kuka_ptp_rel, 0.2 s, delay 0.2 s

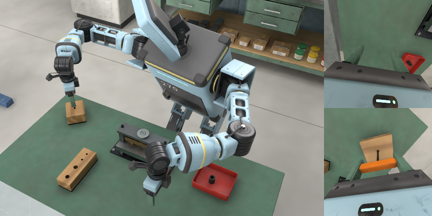R joints 139 81 -107 117 94 -92 74, 410 -423 127, -1 -1 -100, -62 -79 1, 83. L joints 126 34 -89 71 -85 98 -44, 615 256 185, 0 0 -100, -99 -17 0, 78. Torso joints 393. Base. Camera 1128 655 1212, -58 -43 -69, -60 80 0

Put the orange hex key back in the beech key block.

R: PTP_REL {A1 -0.56, A2 0.02, A3 -0.22, A4 0.03, A5 -0.43, A6 0.64, A7 0.00}
R: GRIP(73.4)
